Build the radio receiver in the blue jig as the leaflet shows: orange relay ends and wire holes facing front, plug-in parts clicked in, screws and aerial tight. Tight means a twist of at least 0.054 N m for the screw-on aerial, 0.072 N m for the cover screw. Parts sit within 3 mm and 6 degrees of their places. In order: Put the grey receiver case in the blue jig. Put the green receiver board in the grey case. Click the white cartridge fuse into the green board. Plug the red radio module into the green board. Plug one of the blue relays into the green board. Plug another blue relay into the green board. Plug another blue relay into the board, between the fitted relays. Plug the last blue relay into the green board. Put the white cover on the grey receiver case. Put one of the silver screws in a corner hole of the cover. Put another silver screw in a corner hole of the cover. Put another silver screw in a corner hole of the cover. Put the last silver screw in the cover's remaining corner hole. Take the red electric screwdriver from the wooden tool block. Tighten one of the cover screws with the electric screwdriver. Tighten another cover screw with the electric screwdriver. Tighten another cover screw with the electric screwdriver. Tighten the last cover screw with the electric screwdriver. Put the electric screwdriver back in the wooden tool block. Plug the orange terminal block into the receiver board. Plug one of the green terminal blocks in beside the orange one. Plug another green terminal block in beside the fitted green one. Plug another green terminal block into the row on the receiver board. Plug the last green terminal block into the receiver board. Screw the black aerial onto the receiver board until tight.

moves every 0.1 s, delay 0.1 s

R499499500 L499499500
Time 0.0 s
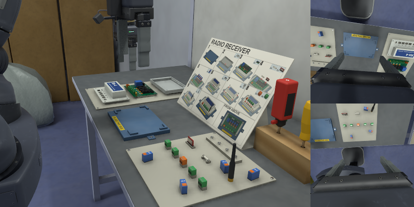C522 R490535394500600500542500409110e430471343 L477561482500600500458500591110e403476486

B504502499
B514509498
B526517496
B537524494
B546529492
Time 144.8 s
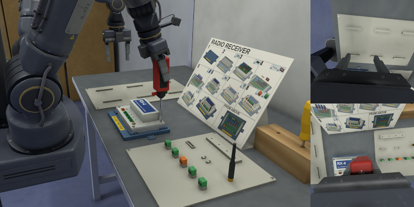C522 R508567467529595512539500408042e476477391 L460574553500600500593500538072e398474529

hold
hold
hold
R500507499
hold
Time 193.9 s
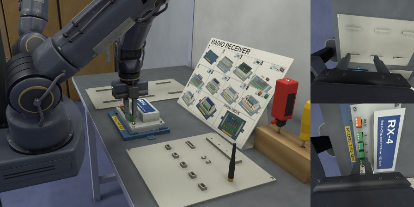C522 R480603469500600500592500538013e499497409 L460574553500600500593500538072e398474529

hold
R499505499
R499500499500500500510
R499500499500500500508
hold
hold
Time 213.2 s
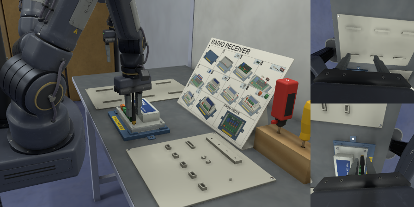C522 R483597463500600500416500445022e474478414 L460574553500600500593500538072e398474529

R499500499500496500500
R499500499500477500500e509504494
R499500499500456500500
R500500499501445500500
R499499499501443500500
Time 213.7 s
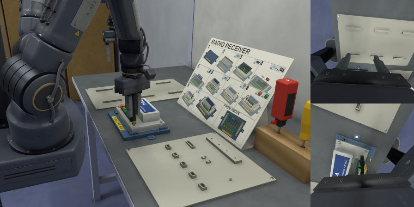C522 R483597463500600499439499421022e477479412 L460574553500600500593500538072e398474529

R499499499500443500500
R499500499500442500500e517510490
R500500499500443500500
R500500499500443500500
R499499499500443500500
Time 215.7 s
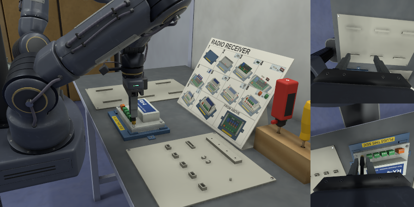C522 R483597463500600499454500589022e506506395 L460574553500600500593500538072e398474529

R499499500501443500500
R499500499500444500500
R499500499500443500500
R499500499500446500500e508516497
R500499500500465500500
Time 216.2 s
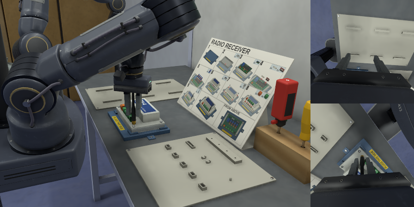C522 R483597463500600500400500506022e510514394 L460574553500600500593500538072e397474529

R500500499500487500500
hold
R499500499500500500477
R499499500
hold
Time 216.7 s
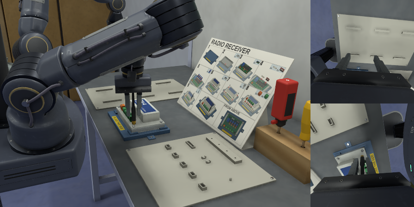C522 R483597463500600500401500485022e511515393 L460574553500600500593500538072e397474529

hold
hold
hold
R499499499500523500500
R499499499500546500500e494488501
R499499499500556500500
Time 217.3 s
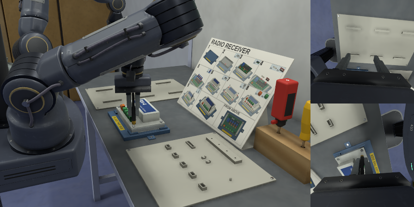C522 R483597463500600500400500498012e510514394 L460574553500600500593500538072e398474529

R499500499500558500500
R499499499500557500500e493486503
R499499499500556500500
R500499500500557500500
R500499500500558500500
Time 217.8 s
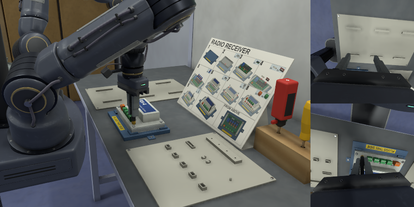C522 R483597463500600500447500584012e506506395 L460574553500600500593500538072e398474529

R499499499500557500500e490486505
R499499499500556500500
R499499499500557500500
R499499499500557500500e489487507
R499499499499558500500
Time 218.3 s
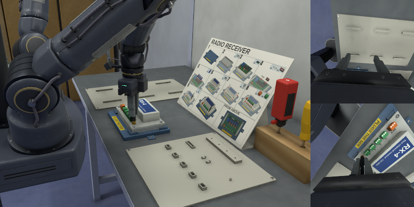C522 R483597463500600500546500589012e500497398 L460574553500600500593500538072e398474529

R500499499499557500500
R500499499500558500500
R499499499500557500500e489489507
R499499500499556500500
R499499499499556500500
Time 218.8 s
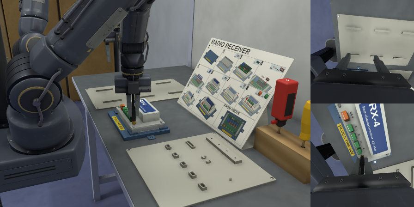C522 R483597463500600500600500493012e492489403 L460574553500600500593500538072e398474529

R500499499500556500500
R499500499500557500500e488491507
R499499499500558500500
R499499499500557500500
R500499499500557500500
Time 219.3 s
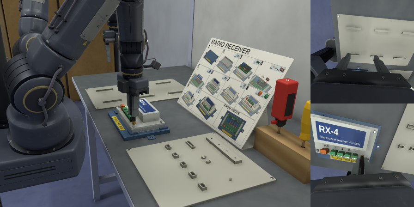C522 R483597463500600500554500416012e486485406 L460574553500600500593500538072e398474529

R500499500500558500500
R499499500500558500500e488493509
R499499499500557500500
R500499499500556500500
R499499499500554500510
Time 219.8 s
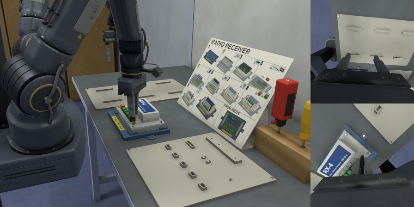C522 R483597463500600500455500411012e479480411 L460574553500600500593500538072e397474529

R499499499500535500500
R499499499500513500500
hold
R500500499500496500500
R500500499500479500500
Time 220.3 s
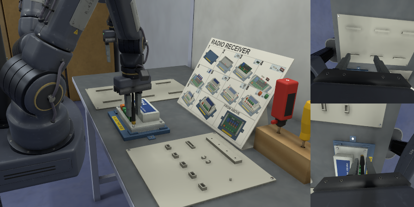C522 R483597463500600500416500446022e475478414 L460574553500600500593500538072e398474529

R499500499500460500500
R499499499500450500500e515507490
R499499499500449500500
R500500499501449500500
R500500499501450500500
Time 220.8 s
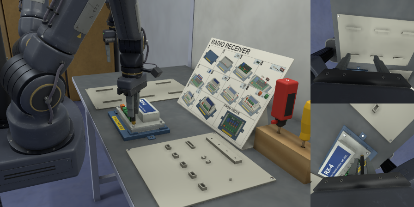C522 R483597463500600499468499405022e480480410 L460574553500600500593500538072e398474529

R499500499500448500500
R499499499500448500500e515510491
R499499499500449500500
R500500499500453500500
R499500499500469500500
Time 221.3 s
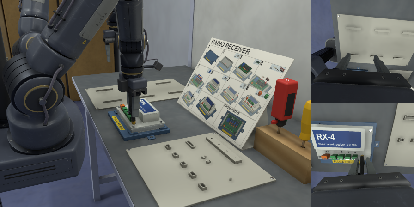C522 R483597463500600500557500418022e487485406 L460574553500600500593500538072e398474529

hold
hold
R500499499500500500478
hold
hold
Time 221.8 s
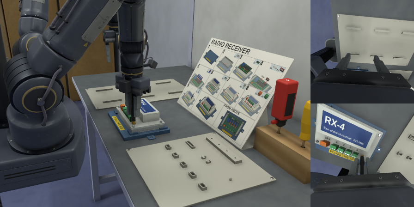C522 R483597463500600500577500436022e488486405 L460574553500600500593500538072e398474529

R499500499
hold
hold
R499500499500504500500
R499500499500521500500
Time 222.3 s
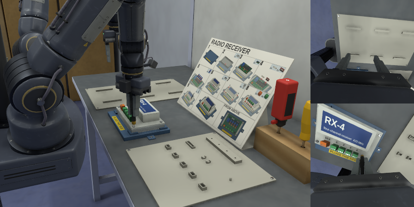C522 R483597463500600500576500435012e488486405 L460574553500600500593500538072e398474529

R499500499500539500500
R499500499500549500500e490493507
R499500499500551500500
R499500500500552500500
R499500500500551500500
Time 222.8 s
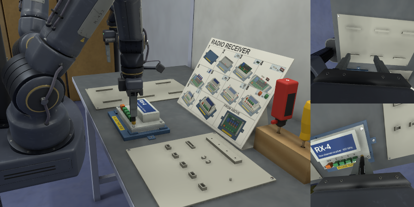C522 R483597463500600500512500401012e484483407 L460574553500600500593500538072e398474529

R499500500500551500500
R500500499500551500500e489494508
R500500499500552500500
R500500499500547500500
R500500499500530500500
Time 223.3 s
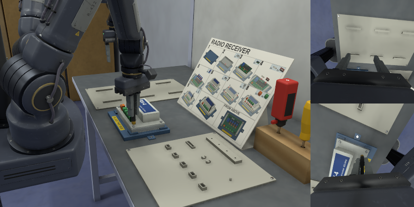C522 R483597463500600500423500437013e476478413 L460574553500600500593500538072e398474529

R499500499500512500500
hold
hold
R500500499500500500510
hold
hold
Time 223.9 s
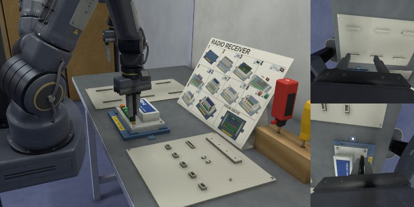C522 R483597463500600500417500445012e475478414 L460574553500600500593500538072e398474529

hold
R499495499
R499477499
R499458500
R499448500
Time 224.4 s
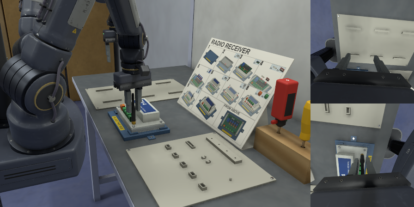C522 R483591463500600500416500445022e473477411 L460574553500600500593500538072e398474529

R502449496499496500528
R515467481499478500500
R528488465500459500500
R534498457500451500500
R535499456500448500500
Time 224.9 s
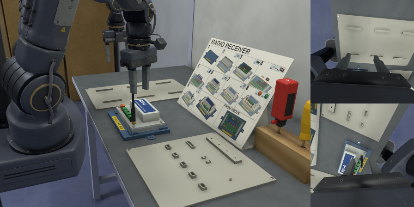C522 R491574454500600500444500417049e466472395 L460574553500600500593500538072e398474529

R534498458500449500500
R533498459500450500500e502505478
R530498463499455499500
R523499471499465499500
R513499483500479500500
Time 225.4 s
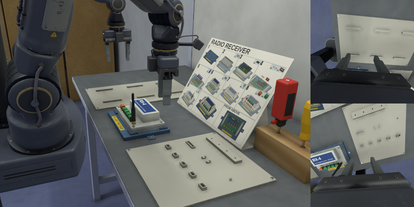C522 R509574433500600500526500404050e466474382 L460574553500600500593500538072e398474529

R504500493500492500500
hold
hold
R499499500
hold
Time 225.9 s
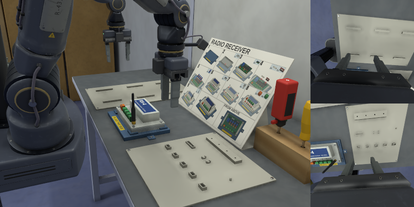C522 R511574430500600500538500408050e466475380 L460574553500600500593500538072e398474529

hold
hold
hold
hold
hold
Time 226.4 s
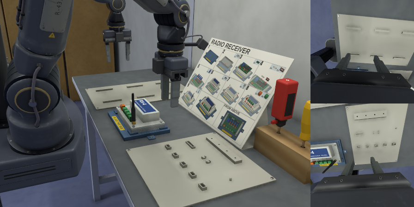C522 R511574430500600500538500408050e466474380 L460574553500600500593500538072e398474529

hold
hold
hold
hold
hold
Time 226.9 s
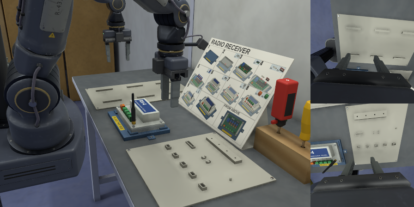C522 R511574430500600500538500408050e466474380 L460574553500600500593500538072e398474529

done
